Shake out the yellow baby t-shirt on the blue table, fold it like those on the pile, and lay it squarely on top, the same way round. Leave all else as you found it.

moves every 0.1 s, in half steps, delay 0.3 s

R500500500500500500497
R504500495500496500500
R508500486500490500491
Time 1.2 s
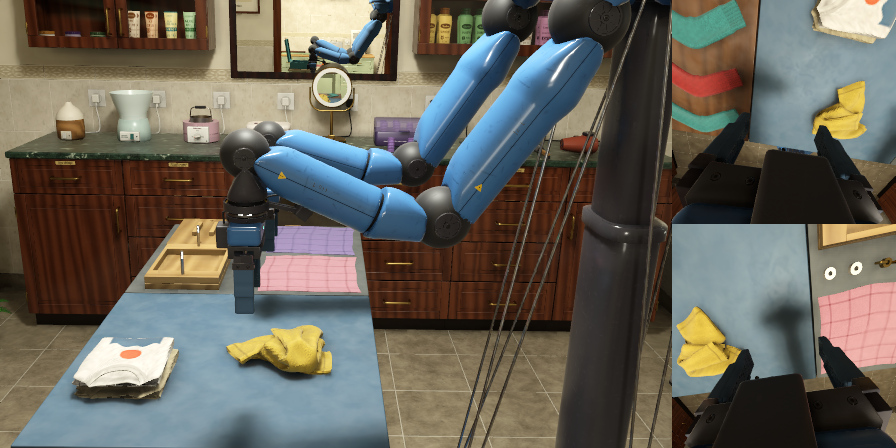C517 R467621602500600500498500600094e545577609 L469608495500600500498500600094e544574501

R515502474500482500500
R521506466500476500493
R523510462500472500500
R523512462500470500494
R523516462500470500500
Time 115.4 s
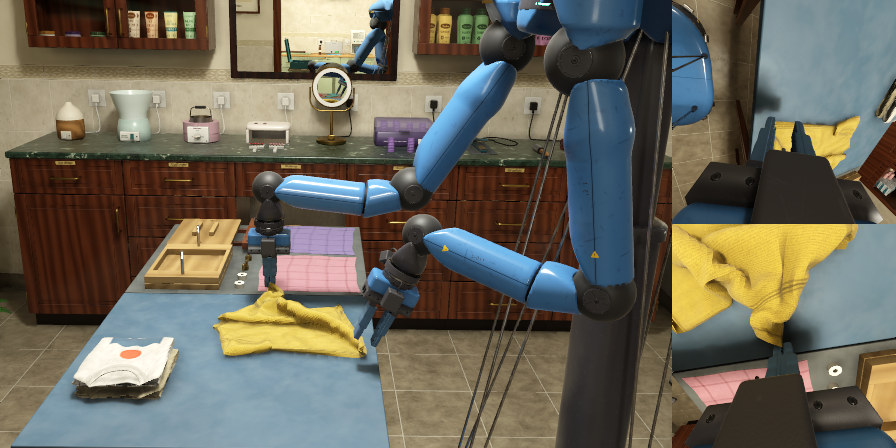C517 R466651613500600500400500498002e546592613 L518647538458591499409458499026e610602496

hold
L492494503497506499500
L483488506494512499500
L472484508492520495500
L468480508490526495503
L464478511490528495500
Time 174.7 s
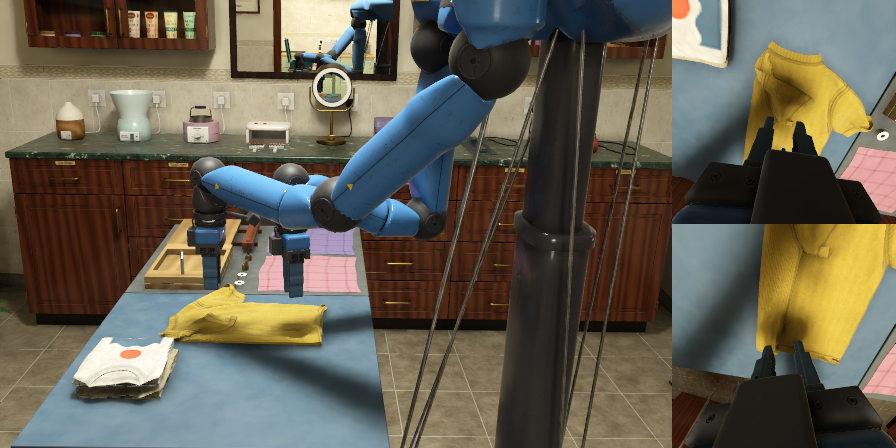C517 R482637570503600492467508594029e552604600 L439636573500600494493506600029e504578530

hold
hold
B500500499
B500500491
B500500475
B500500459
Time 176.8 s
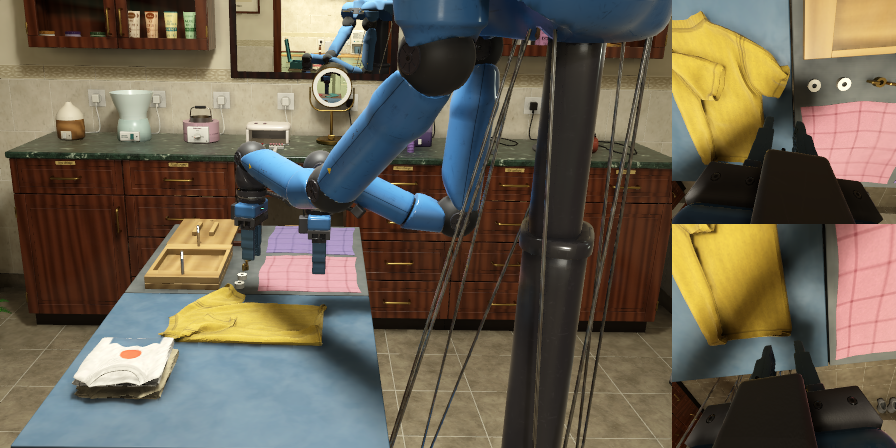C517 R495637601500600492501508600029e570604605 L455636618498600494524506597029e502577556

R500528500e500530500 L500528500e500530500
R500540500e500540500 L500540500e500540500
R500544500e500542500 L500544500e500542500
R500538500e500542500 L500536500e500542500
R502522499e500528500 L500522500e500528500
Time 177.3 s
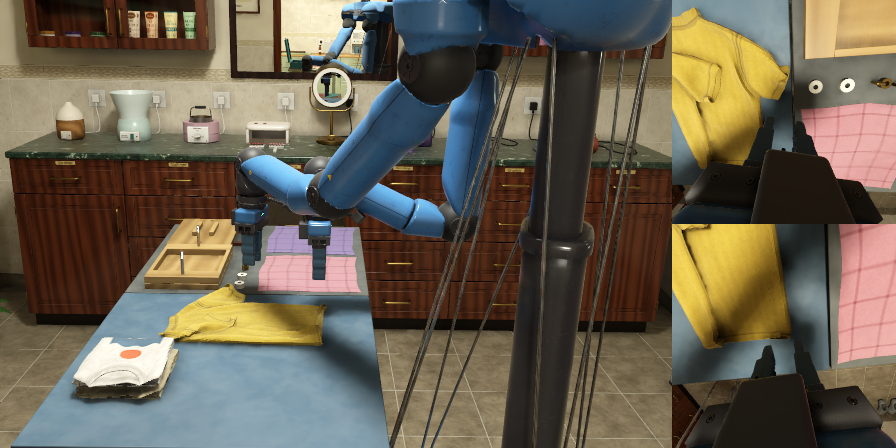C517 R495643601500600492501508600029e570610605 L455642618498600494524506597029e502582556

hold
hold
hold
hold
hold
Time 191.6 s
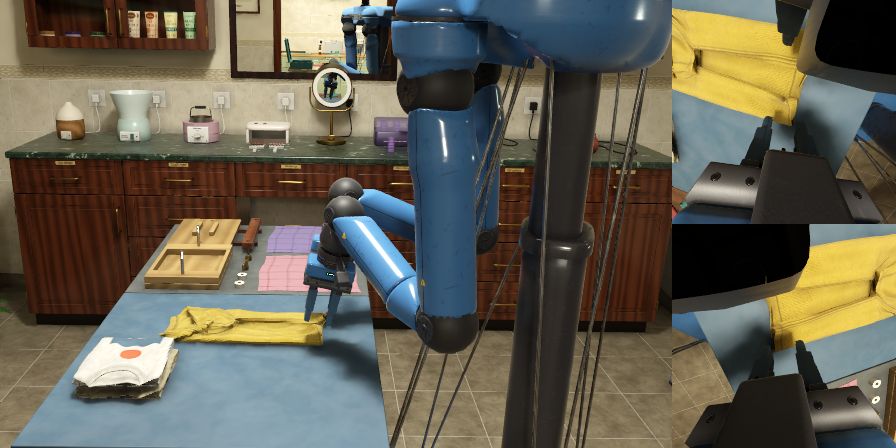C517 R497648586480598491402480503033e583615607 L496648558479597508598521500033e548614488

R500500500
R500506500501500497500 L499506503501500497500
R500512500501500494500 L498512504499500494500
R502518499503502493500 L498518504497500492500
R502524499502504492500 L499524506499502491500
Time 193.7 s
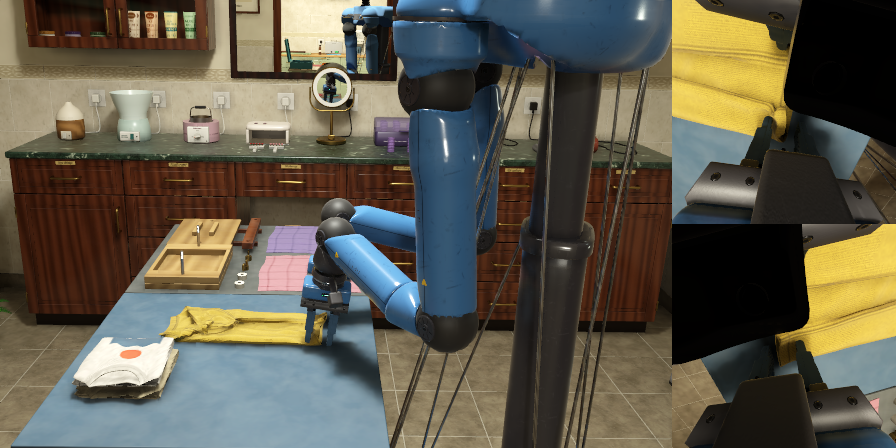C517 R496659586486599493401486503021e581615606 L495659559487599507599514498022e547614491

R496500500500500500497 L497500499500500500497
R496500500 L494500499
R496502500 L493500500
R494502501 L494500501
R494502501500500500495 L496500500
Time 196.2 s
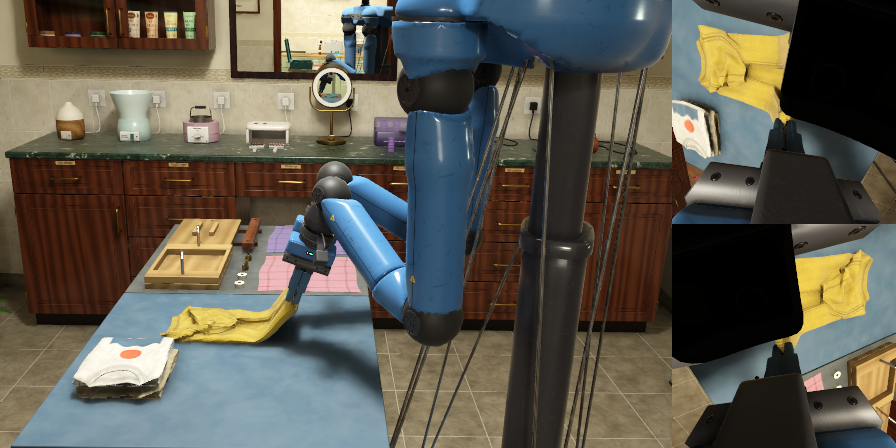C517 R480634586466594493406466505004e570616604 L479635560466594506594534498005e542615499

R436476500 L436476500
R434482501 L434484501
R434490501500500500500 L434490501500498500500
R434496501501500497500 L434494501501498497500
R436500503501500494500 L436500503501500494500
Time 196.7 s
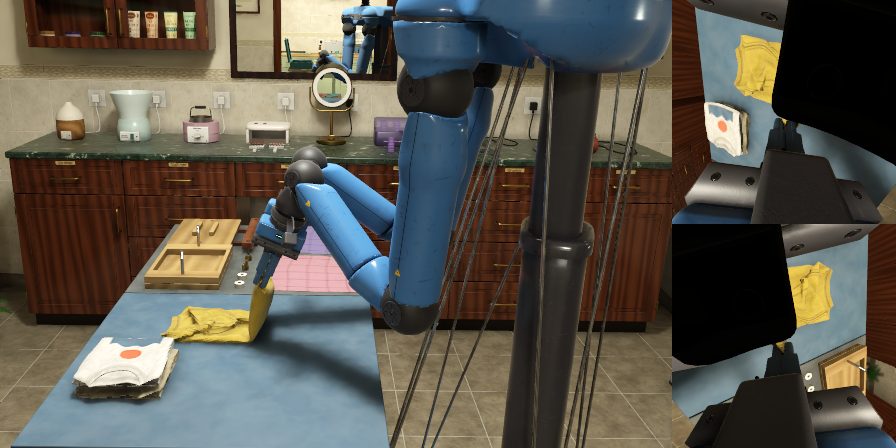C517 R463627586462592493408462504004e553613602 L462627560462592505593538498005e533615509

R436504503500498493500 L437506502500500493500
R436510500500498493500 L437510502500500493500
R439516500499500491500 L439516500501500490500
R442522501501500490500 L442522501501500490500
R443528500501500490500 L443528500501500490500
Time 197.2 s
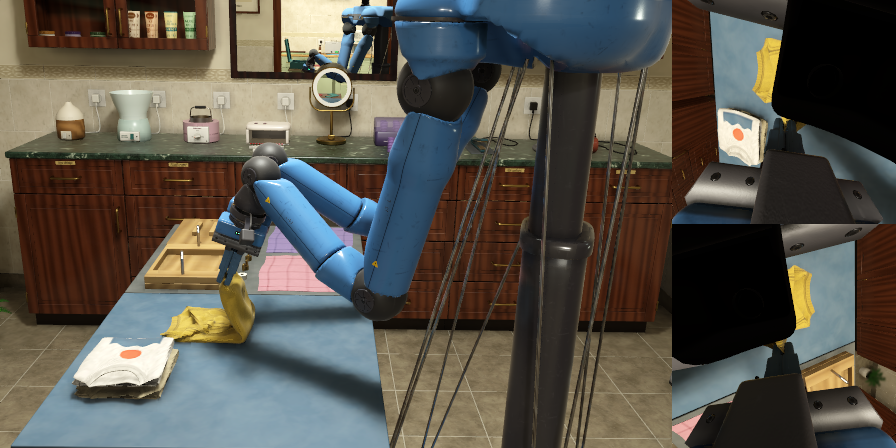C517 R445628587468594493405468503004e535607600 L444628560468594505595532499005e520612517

R446534501501500487500 L448534500501500487500
R452538502500500486500 L451538500499500484500
R456544501499498484500 L456542501499502484500
R462548500499498484500 L463546502501500483500
R474540500500500486500 L474540500501500487500
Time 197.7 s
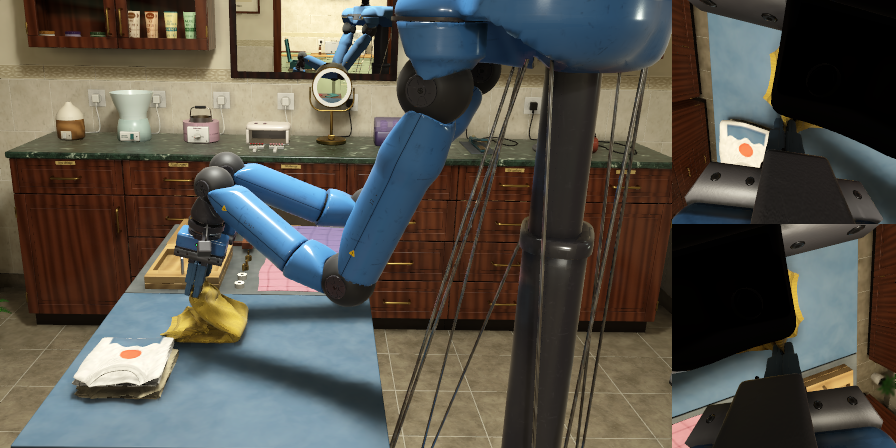C517 R430637587480598493402480503004e519597599 L429637560480598506598520499005e506607521

R484530501501500490500 L483530499501500490500
R494516501 L493514500
L500502500
R502498499
hold
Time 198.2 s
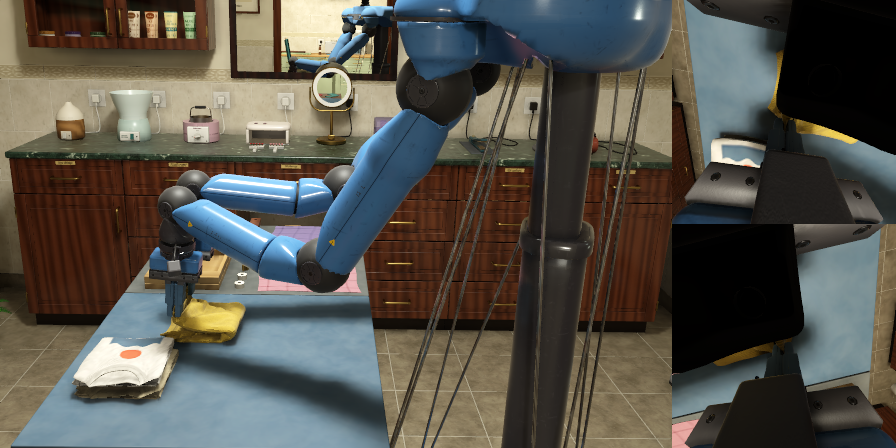C517 R423647587491599493400491502004e508587599 L422647560492599506600508499005e498603523

hold
hold
hold
hold
hold
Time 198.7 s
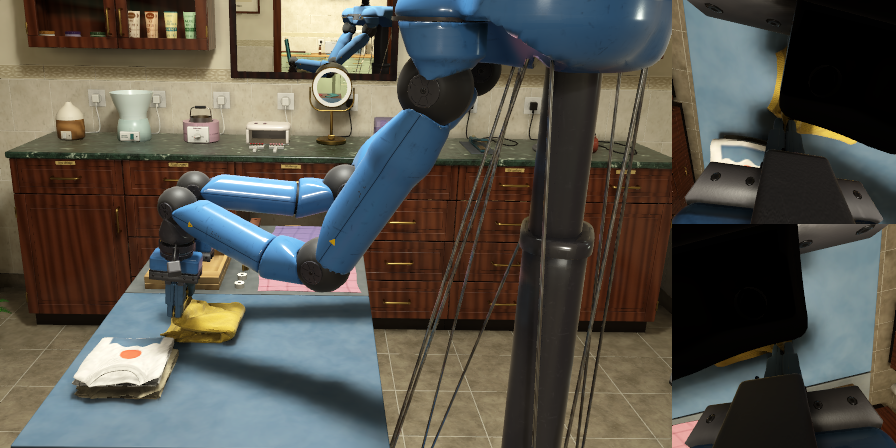C517 R423646587491599493400491502004e508588599 L422646561491599507600509499005e498603523

hold
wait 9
R498504501501500497500 L497506499
R494512501500500496500 L493512500501500497500
R490518499500500496500 L490518499
R490524499501498494500 L490522499500500496500
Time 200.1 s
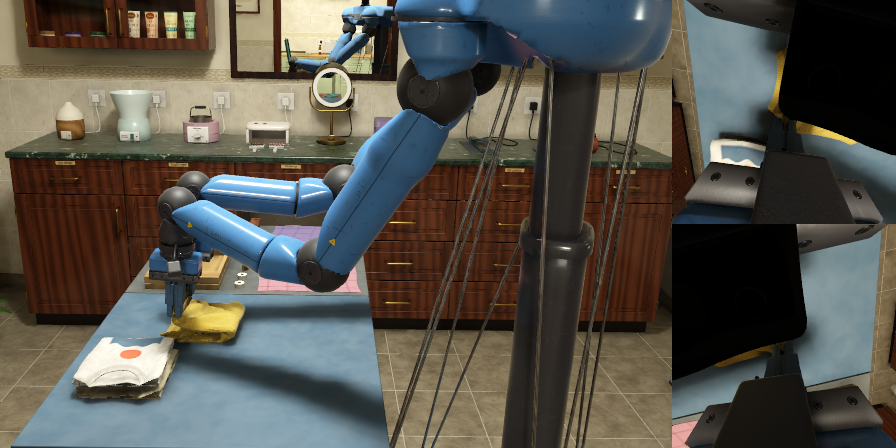C517 R423647587491599493400491502004e508587599 L422647560491599506600509499005e498603523

R493528500500498496500 L493528500
R496526500 L494526501
R497522499 L498522501
R498514501502500499512 L500514500500500500511
R500508500 L502508499
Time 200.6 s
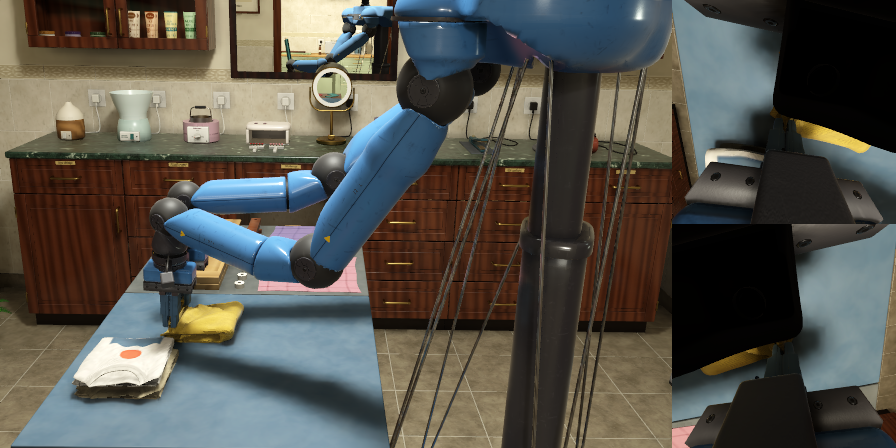C517 R421654587495600492400496501004e502580598 L420654560494600506600506499005e495602523

hold
hold
hold
hold
R500498500499500503500 L500498500
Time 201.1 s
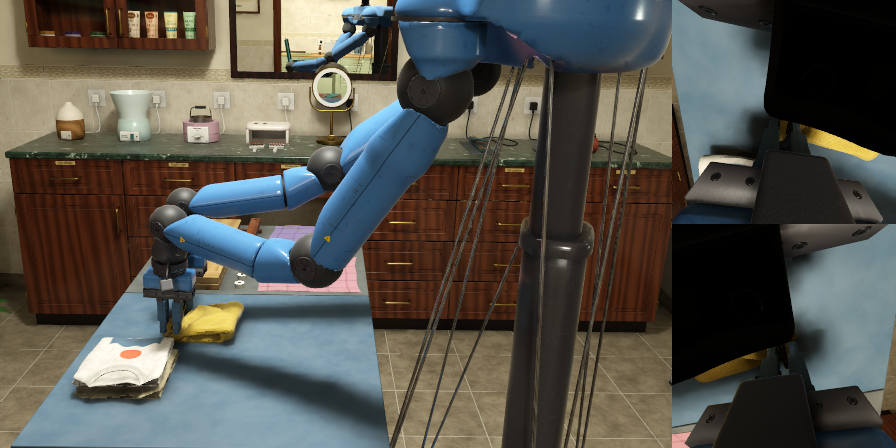C517 R420656587496600493400496501016e500578598 L420656560495600506600506499016e495602523

R496494500499500506500 L494494501500500504500
R491490501500500507500 L488490500501500509500
R484492501499500510500 L484492501500500512500
R481500500500502512500 L483500499500500512500
R484512501501502509500 L486514500499500510500
R490522499500500507500 L490522499
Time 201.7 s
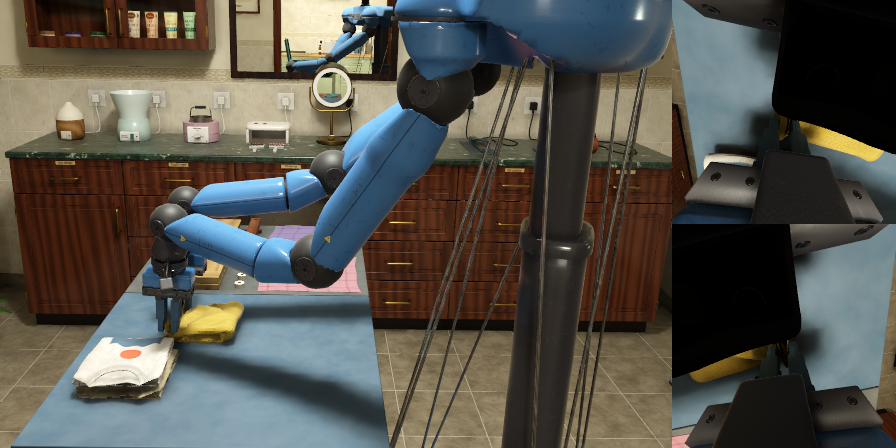C517 R419654587491599493400492501016e502580598 L418654561490599507599510499016e496602523

R494516499 L496516500499500503500
R500504500 L497502499
R500482500 L502484499
R500466500 L502466499
R503454501 L504454500
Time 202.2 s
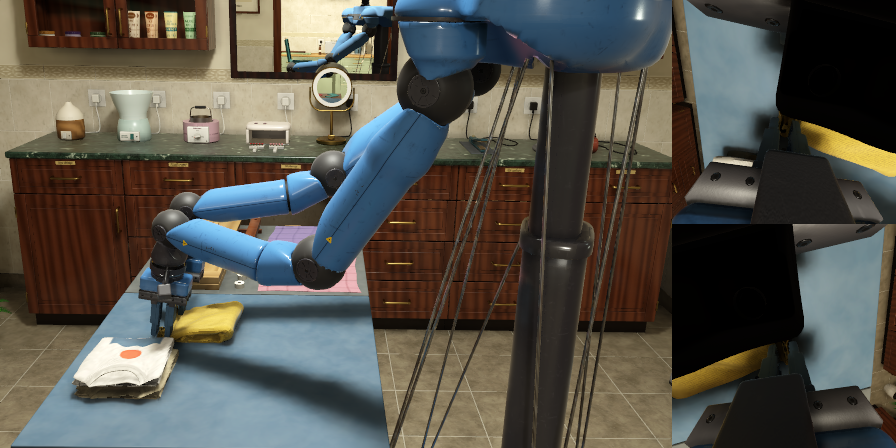C517 R415658587485599493401485502016e502580598 L415658561484599506599516499016e496602523

R507454500 L507454500
R507472500 L506472501
L503490501
hold
R500500500
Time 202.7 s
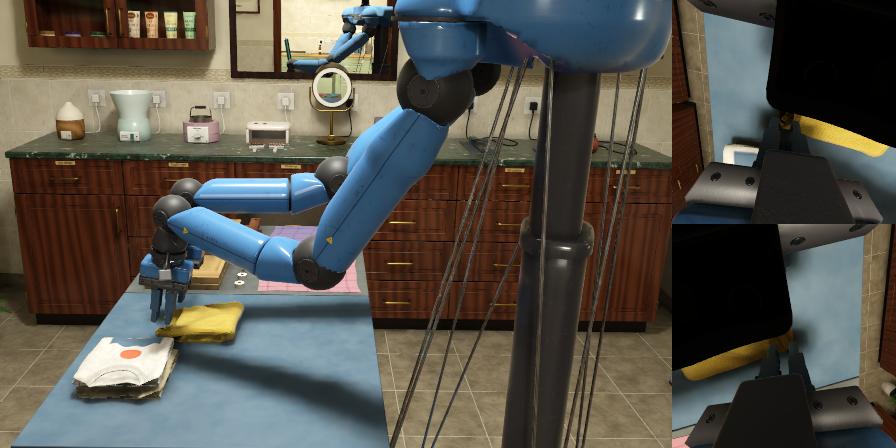C517 R416648587485599493401485502016e505584599 L416648560484598506599516499016e497602523

hold
R502498499
R511498498501500497500 L512498500501500497500
R521496496500500496500 L521496499501500494500
R533496496500500493500 L532496499500500493500
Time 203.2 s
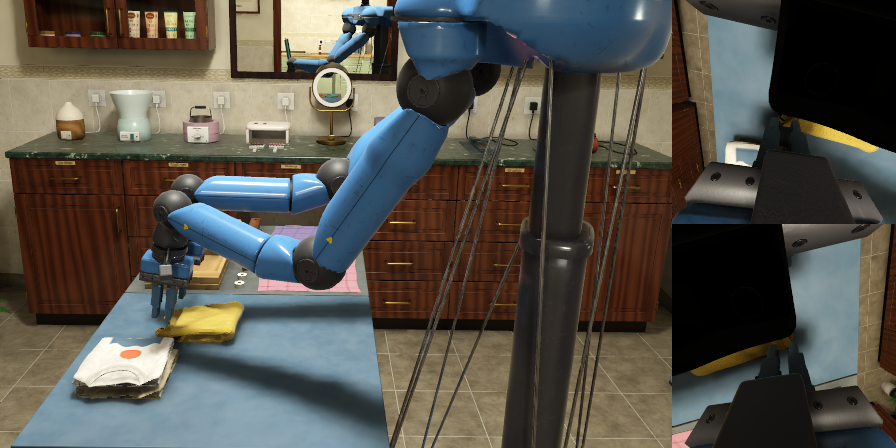C517 R416648587485599493401485502016e505584599 L416648561484599506599516499016e497602523

R540494496501500490500 L540494501501500490500
R545496496501498490500 L545496500501500490500
R546496497499498491500 L547498499501500490500
R546500497500500493500 L547500499500500493500
R544502499 L544502499
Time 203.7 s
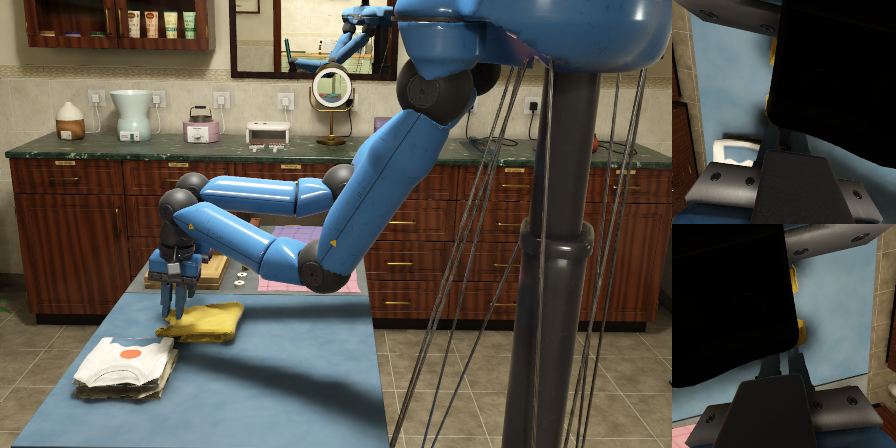C517 R424647586491599493400491502016e510589598 L424647560490599507600510499016e500605522

R544504499 L544504499
R545506500 L545506500
R542510500 L542510500
R537514498 L538514500
R531522500 L531520500
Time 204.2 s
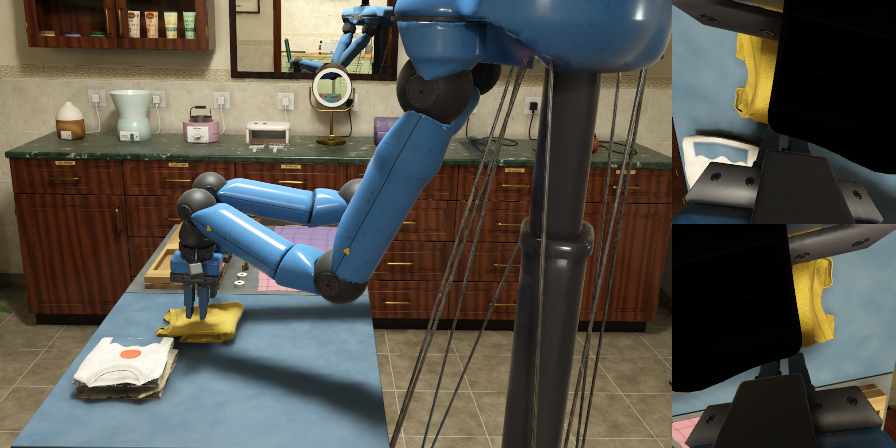C517 R436647586495600493400495502016e520598599 L436647560494600507600506499016e509609519

R528528499 L528528499
R529528498 L529528498
R531524500 L531526500
R522522501 L523522500
R512520500 L512518500
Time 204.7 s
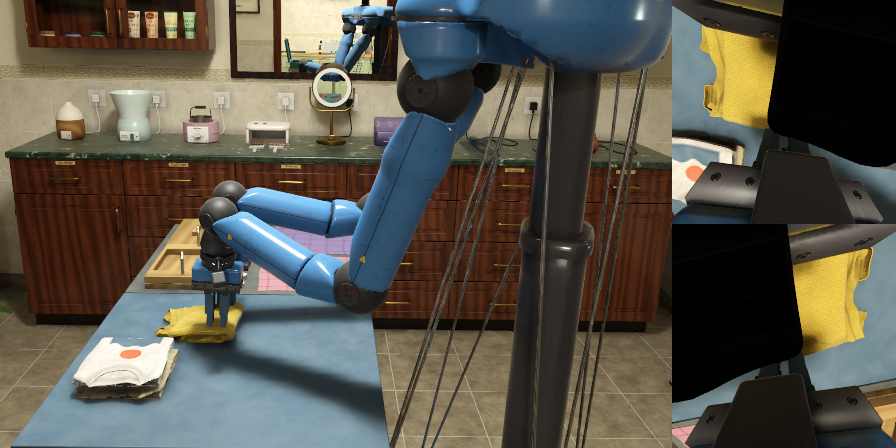C517 R446653586495600493400495501016e529604599 L445653560494600507600506499016e517612516

R504512500 L504512500
hold
hold
hold
hold
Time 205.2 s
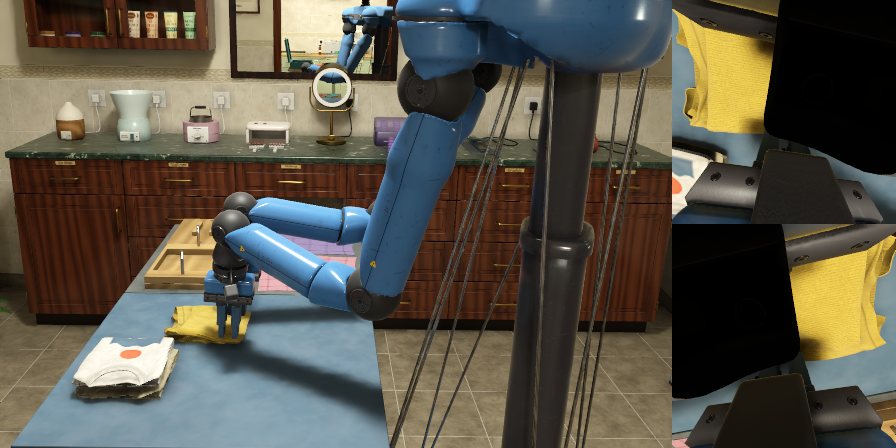C517 R450657586495600493400495501016e532605600 L449657560494600507600506499016e520613515

hold
R501484502497502499500 L498482501499502498500
R503466501497504499500 L498464501501504497500
R503456501497510499500 L495454503501510497500
R503456501499516498503 L492456503499518498503
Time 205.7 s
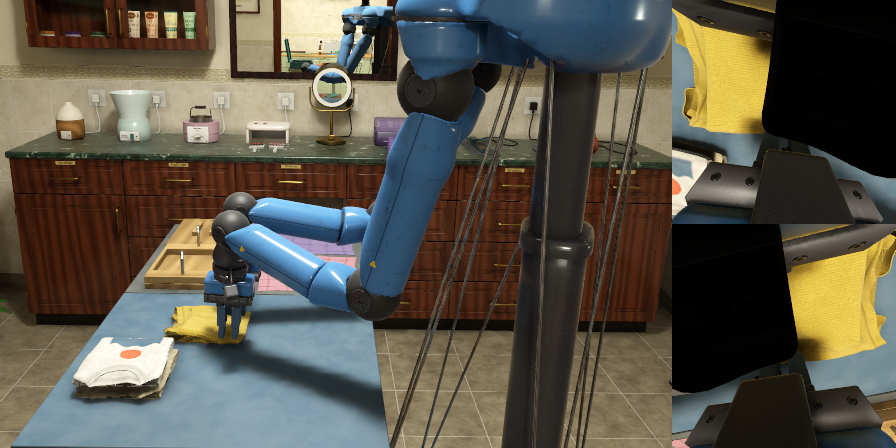C517 R450656586495600492400495502016e532605600 L449656560495600507600505498016e519613515

R502464503498524497500 L487464506499526498500
R502476503497530495505 L481474507500530496504
R502482503499532494500 L474480511500530496500
R501484502499530494500 L472486513498530497500
R501486502499530494500 L472488513499532498500
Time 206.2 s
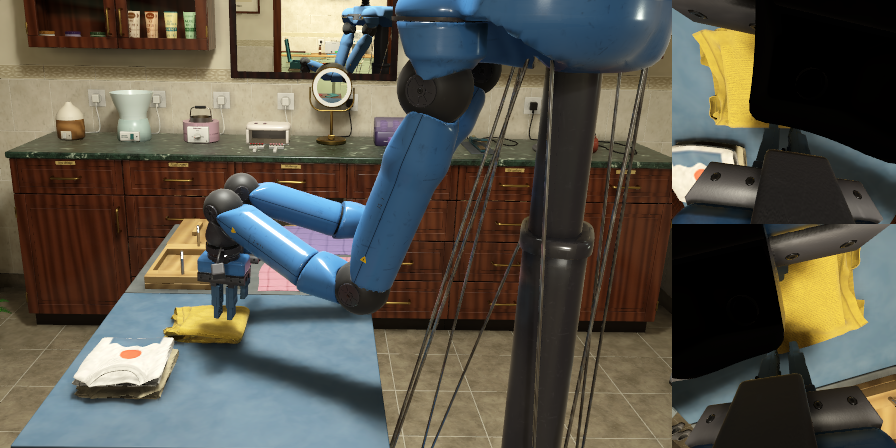C517 R451646586496600491402497520021e531605600 L446646561499600507598503480020e513610518

R502488503499532494504 L472488513499532498505
R502490503497532495500 L474488514498530497500
R502492503497530495500 L476490515498530497500
R502492503496530493500 L478492518498530497500
R502492503494530494505 L479492520497530495504
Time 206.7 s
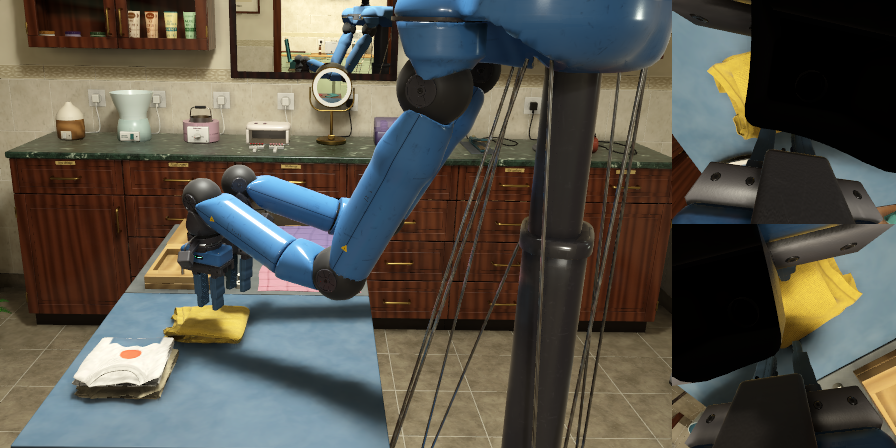C517 R451643587498600490413503549025e529604600 L439642565504600506588499452025e503606523

R502494503494530494500 L479492520495530496500
R502494503494530494500 L481494522495532496500
R502494503494530494500 L484494524495532496500
R502494503494530494504 L484494524496530498505
R502496503494532494500 L485496526496530498500
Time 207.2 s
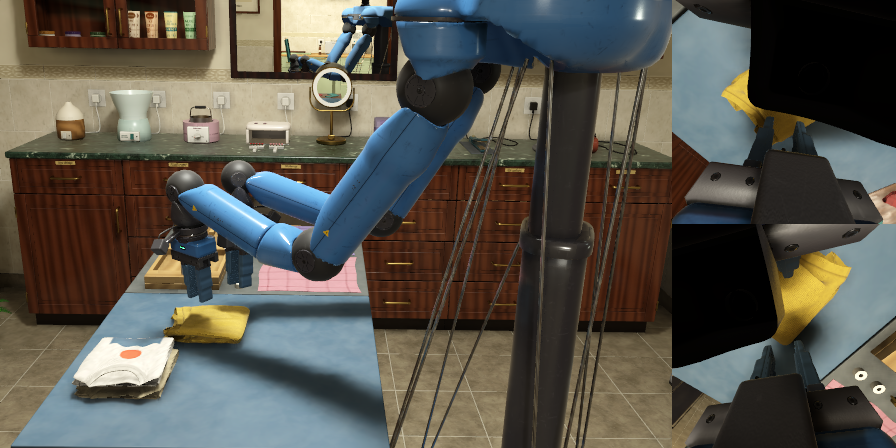C517 R451641588500599486431511571030e528604602 L433641570509600500569494428029e494599530

R502496503494532494500 L488496526495530496500
R501498502492530495500 L493496526493530497500
R501498502492530498504 L493498526493530497503
R502498503492530498500 L493498526492530498500
R502498503492530498500 L493496526492530498500
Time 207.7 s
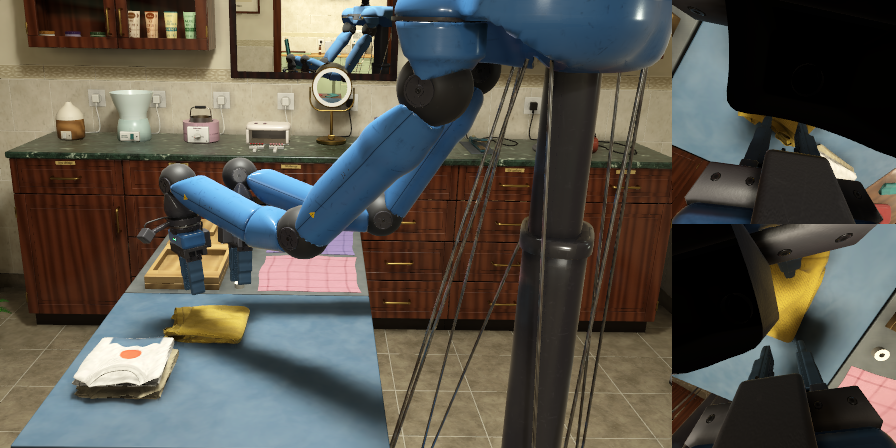C517 R452640589500598479455519587034e529604603 L429640577512599492545487412034e488591537

R501498502492530498500 L496498528492530498500
R500498504492530498503 L495498529492530498504
R500500504492530498500 L495498529492530498500
R502500503493528497500 L496498531492530498500
R503498501494524499500 L497498525493524500500
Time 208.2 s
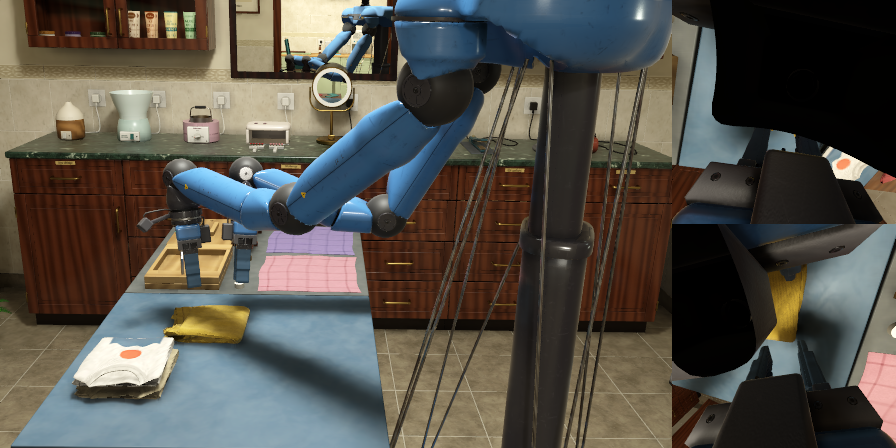C517 R452639590495596472482526595041e532605605 L427640585510598481518479404041e484582546

R501498502496518500500 L498498520496516500500
R501500502497508499500 L499498510498508501500
hold
hold
L501502497
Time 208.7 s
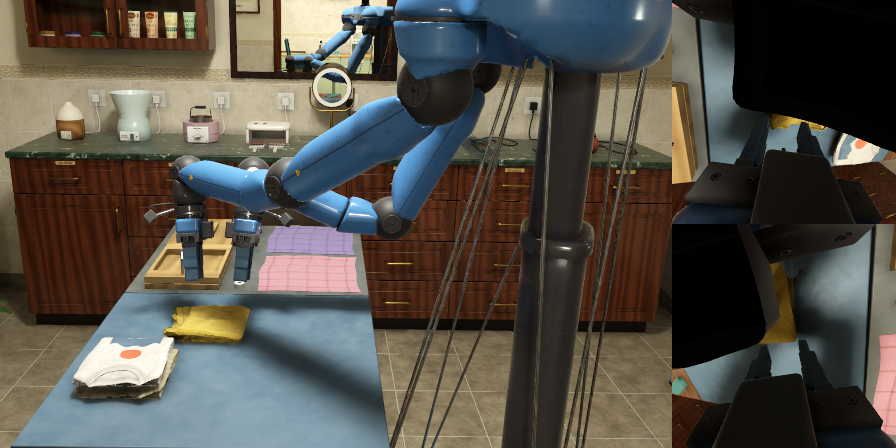C517 R452639591491595469501531595041e534607606 L427639591507596473499473404041e482574553

R500510500e500510500 L502510499e500512500
R500526500e500528500 L500524500e500526500
R502538499e500540500 L500536500e498538501
R500538500e500540500 L500538500e500540500
R500526500e500530500 L500528500e500528500
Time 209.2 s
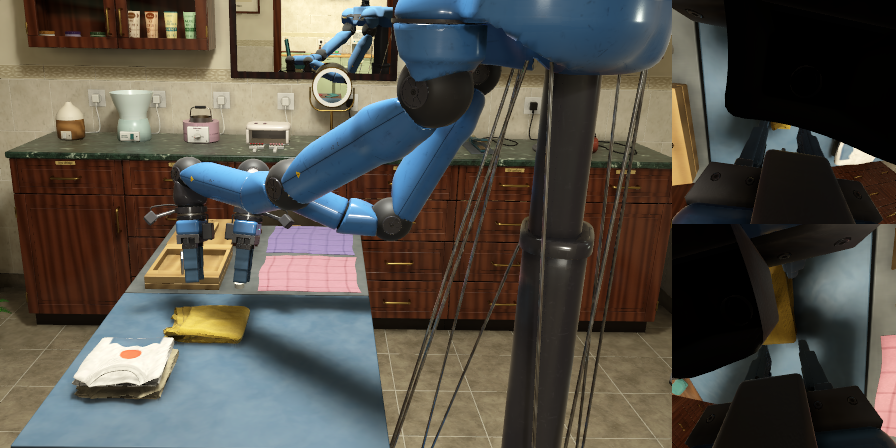C517 R452642590491595469501531595041e534609606 L427642591507596474499474404041e482577553

R500510500e500514500 Le500512500
hold
hold
hold
hold
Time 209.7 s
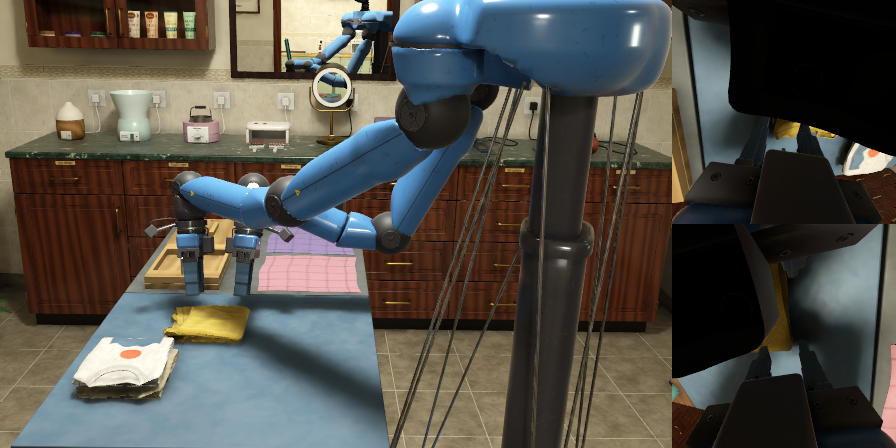C517 R452648590491595469501531595041e534615606 L427648591507596474499474404041e482583553

R501506497500502500500 L500506500500502500500
R500510496500502500497 L502512499498502501496
R501514494498502501500 L504518500498502501500
R501518494498504504500 L504520500498504501495
R502522496 L502522499
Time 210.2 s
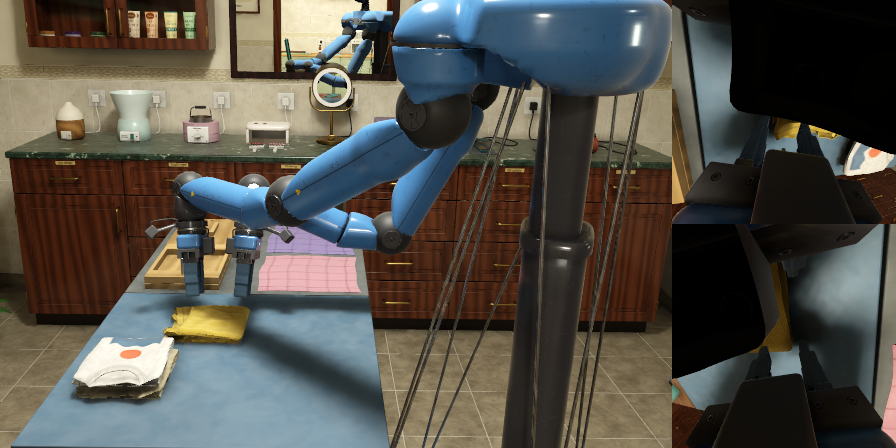C517 R452649590491595469502531595041e535616606 L427649590506596473499473404041e482583553

R501522497498502501500 L500524500499502503500
R501524497 L500524500
R499524498 L500524500
R502520499 L499518498
R500512500 L499512498
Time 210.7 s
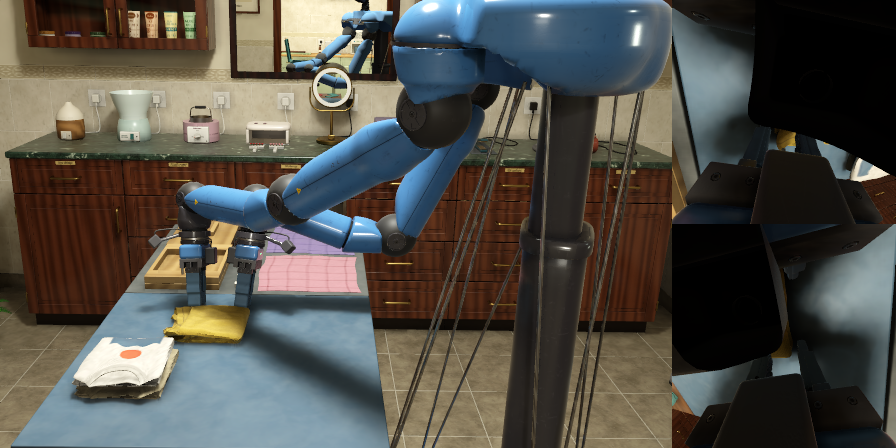C517 R452655589489594468503533594038e537617606 L427656590504596472497472404036e483583554

R500506500
L500502500
hold
hold
R501504497500500500494 L499502498500500500495
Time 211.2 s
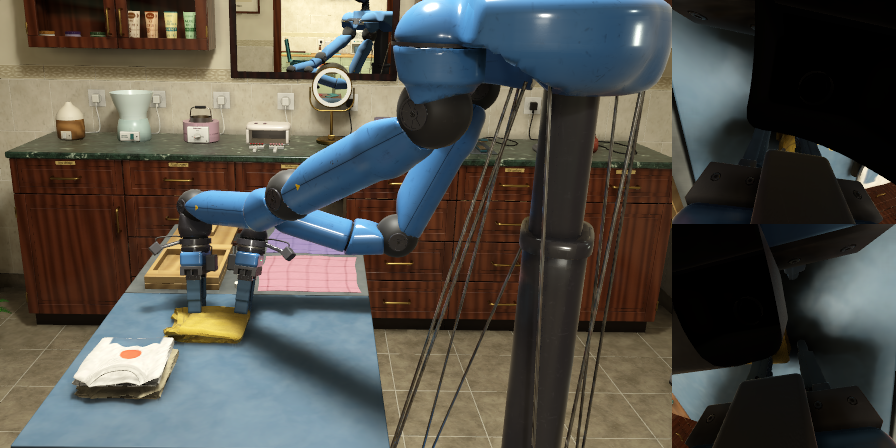C517 R453658589488594468503533594038e538617606 L427658590504596472497472404036e482581555

R500506496500500500488 L500502496500500500490
R500506493 L499502494
R500506493500500500483 L499502494499500498484
R499506491 L499502494
R499502491498500501494 L500500496500500500493
R500500493 L501502494
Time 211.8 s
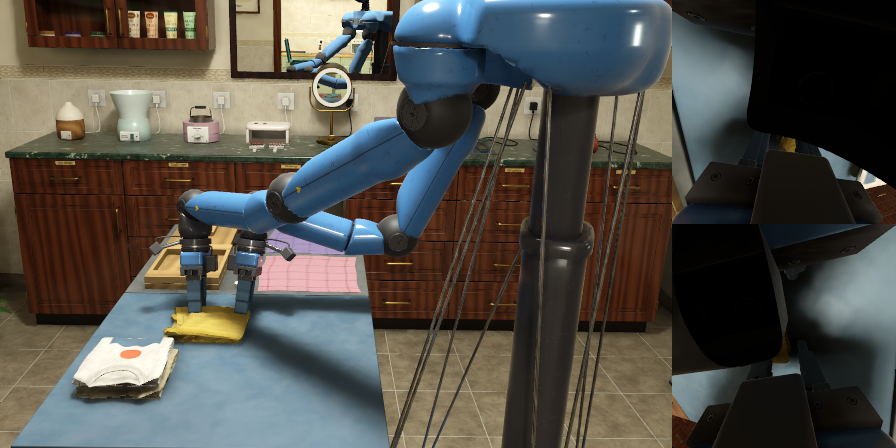C517 R453658588488594469503532595028e538617605 L427659590504596472497472404025e482582554

R500500496500500500494 L501500494500500500496
R500500496 L501502494
R500502496499500498497 L499504494500500500496
R499502494 L499502494
L501502494
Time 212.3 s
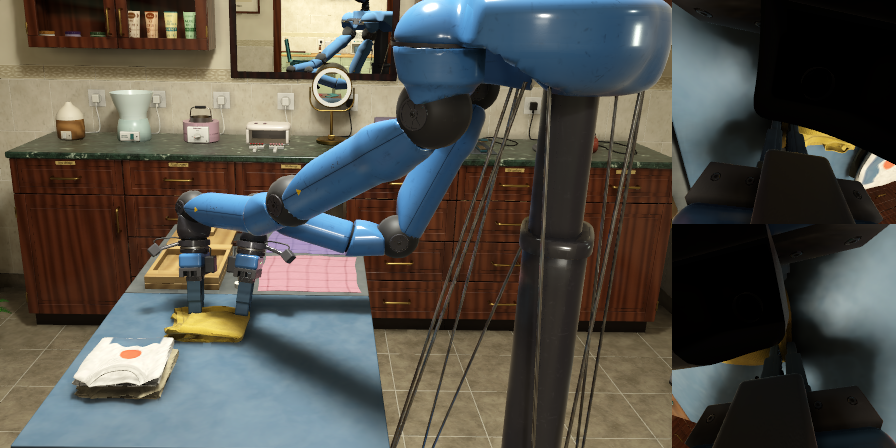C517 R453658587488594468503532595010e538617605 L427659588505596472497472404011e483584553

R501504497
L499502498
hold
hold
hold
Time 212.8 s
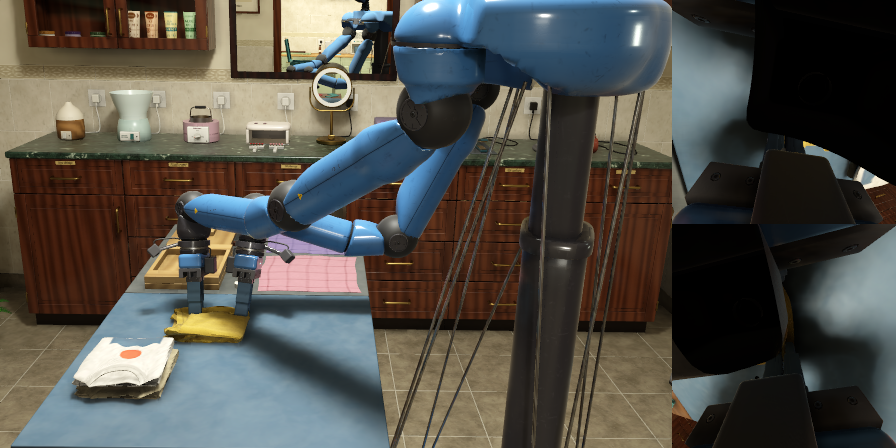C517 R452658586489594468503533594006e538617605 L427659587504596472497472404007e483585552

R499504498
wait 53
R500498500 L499496498
R500492500503498501500 L501490497502498499500
R500484500 L501482497503498501500
R502476499504496500500 L500476496503498501500
R502472499506494499500 L500472496504494500500
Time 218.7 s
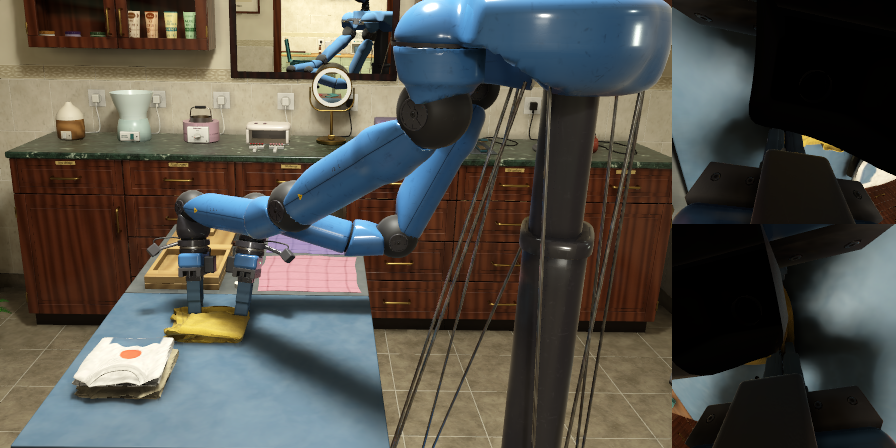C517 R452657586489594468503532595006e538617605 L427658587505596473497473404007e483586551

R501474497507494500495 L500472493507492500500
R499474498507494500500 L499474491507494500500
R499474498507492500500 L501476490507494500500
R498478497506494501500 L499480491507494500500
R499486498504496500500 L500486493504494500500
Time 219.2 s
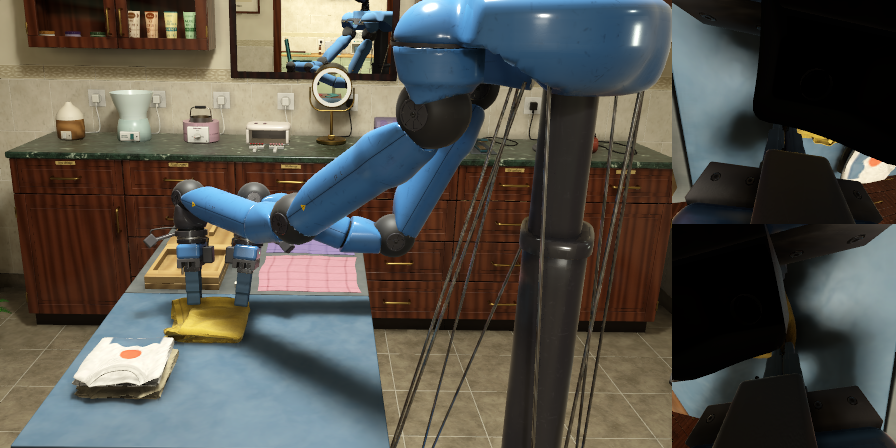C517 R453651585490596473498527596005e535616604 L427651585506597478502478403007e485591547

R502492499 L501492497
R502498499500498500500
hold
R500500500
R500498500 L499498498
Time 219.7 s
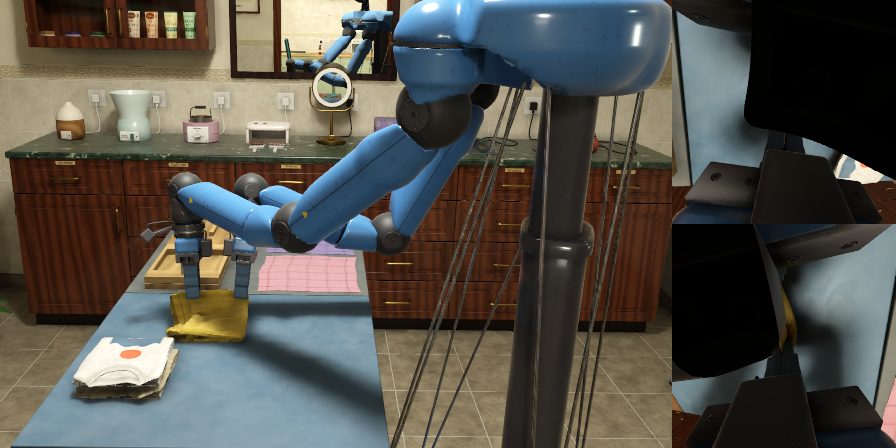C517 R452647585491597476495524597004e534615603 L427647584506598482506481402007e486593545

R499492498504498500500 L500492496504498500500
R500484496510496501500 L500484496508496502500
R500476496515492502500 L499476491513494501500
R500470496520490502500 L500470488517492501500
R499466494523490502500 L499468484520490502500
R497468495523490502500 L499470484520490502500
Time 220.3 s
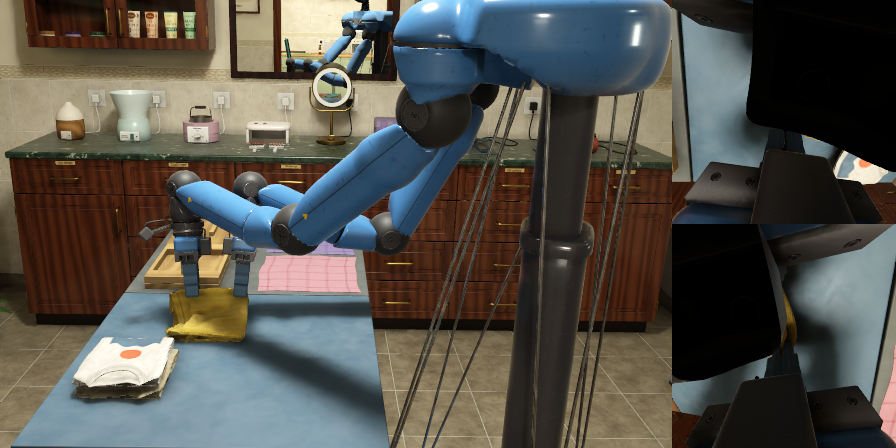C517 R452645584491598480492519598004e532614601 L427645583506599486508485401007e486596543

R495474496521490503500 L498470485518488503500
R497486495514494503500 L497474488517488504500
R499494498 L499484491
L501494497503498501500
hold
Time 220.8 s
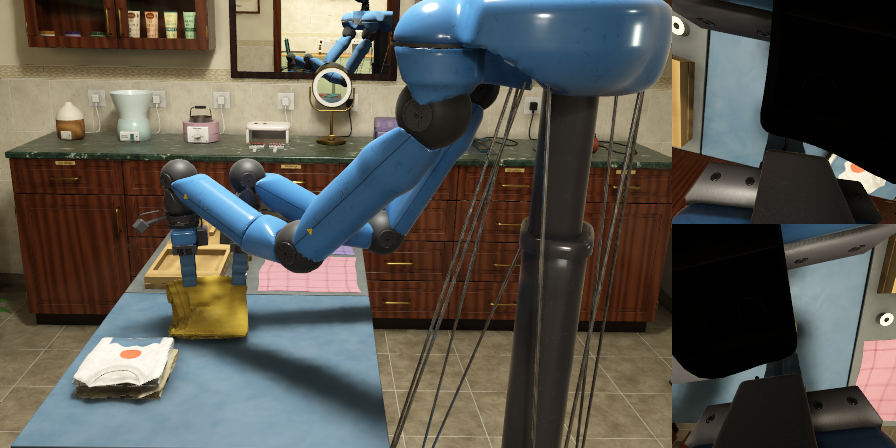C517 R451637583489599499483500599004e529612597 L426636579504600504518504402007e488602535

hold
hold
hold
hold
R502492499e500494500 L501492502e500492500
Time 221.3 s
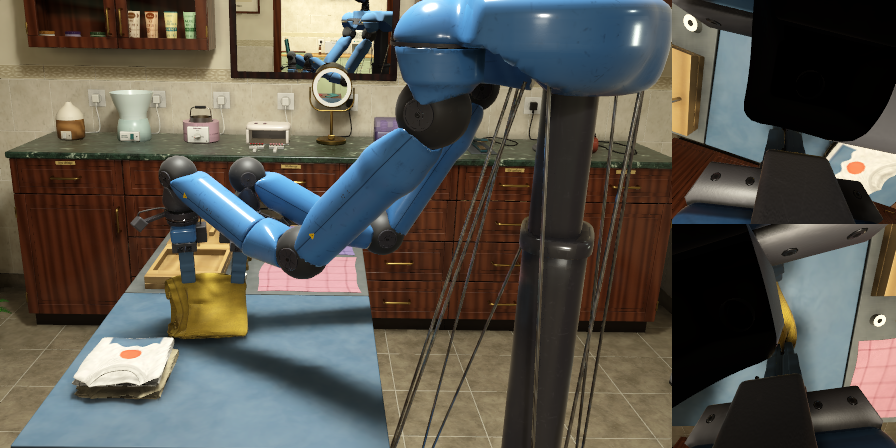C517 R451637583489599499483499599004e529612597 L426635579503600507519506402007e489602534

R501478502e500478500 L501478502e500478500
R500462500e500464500 L500460500e498462501
R500450500e497456499 L502450499e498456501
R502448499e497456499 L502448499e498456501
R502454499e498458501 L500454500e498458501
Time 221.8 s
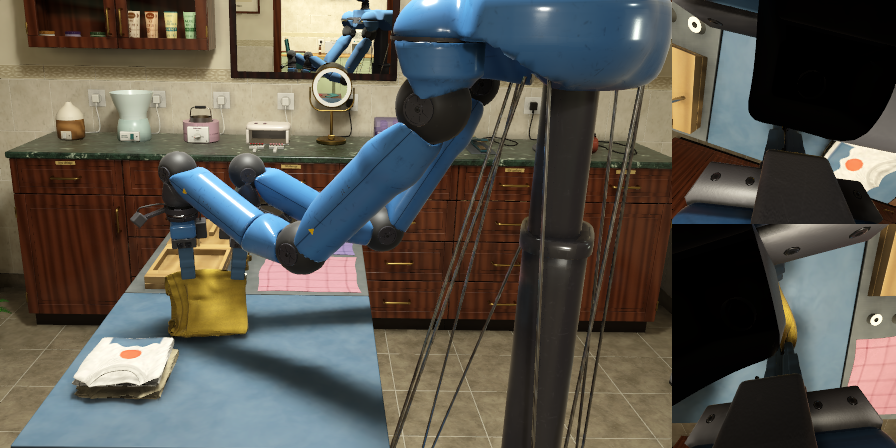C517 R451632583489599499483499599004e529608597 L426630579503600507519506402007e488597535

R500458500e500460500 L500458500e498458501
R500466500e503460501 L500466500e502460499
R501482502e506472501 L500482500e503472498
hold
hold
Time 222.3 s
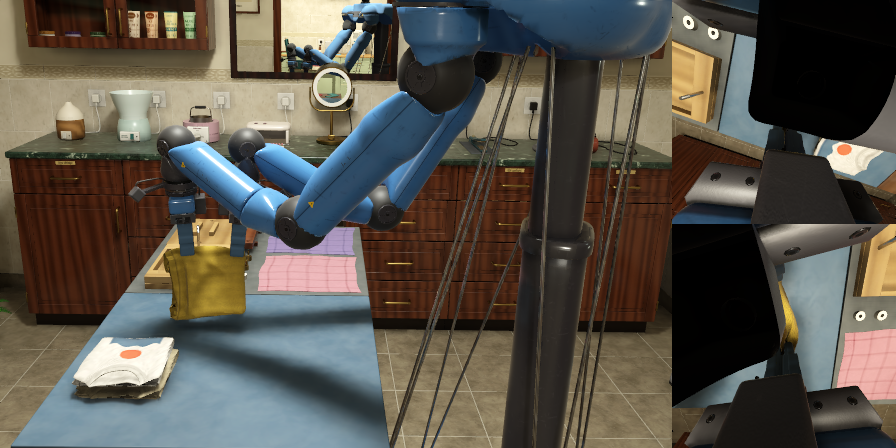C517 R451620583489599499483499599004e529596596 L426618579503600507519506402007e488586535

hold
hold
hold
hold
hold
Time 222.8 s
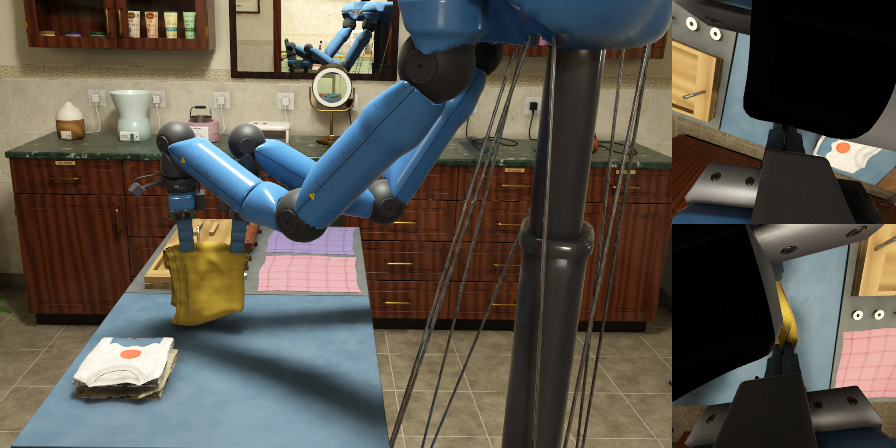C517 R451620583489599499483499599004e529595597 L426618579503600507519506402007e489585534

hold
hold
hold
hold
hold
hold
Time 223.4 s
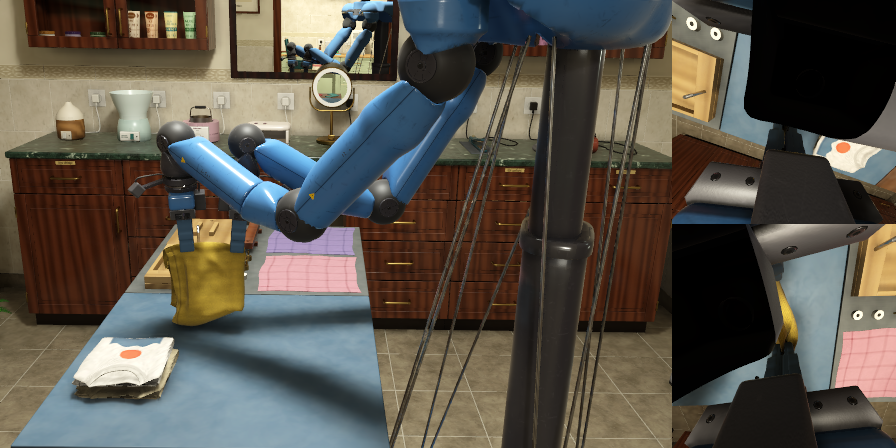C517 R451620583489599499483499599004e529595597 L426618579503600507519506402007e489585534

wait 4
R499496498503496501500 L501496497504496500500
R497494499508490502500 L500494496508492502500
R496490500512486504500 L498492489511488503500
R493484500516484507500 L499490487514484503500
R492482498519482507500 L496488486515484505500
R492482495519480504500 L495486484515484505500
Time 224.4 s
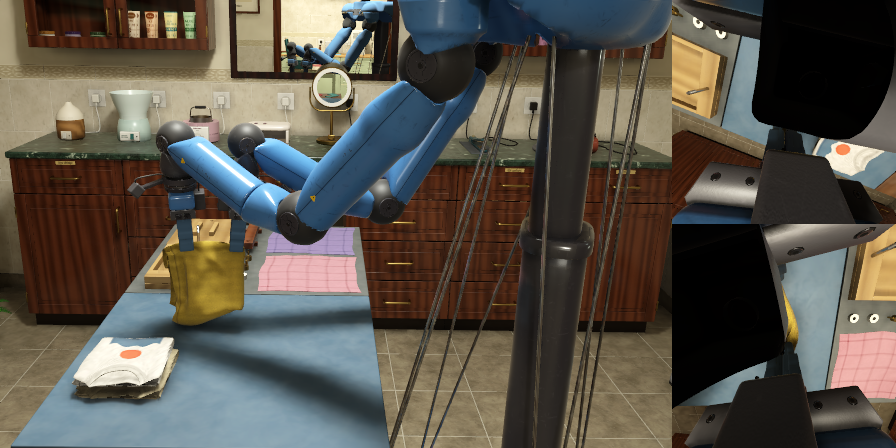C517 R450619583487599504477493597004e529595596 L426617578502599512525511404007e489586532

R491482496519480504500 L495486484517482504500
R489482497519482504500 L494488483517482504500
R488484496518482506500 L493488481513482506500
R487484494513480506500 L493486478511480507500
R486484492511478507500 L491484475511478507500
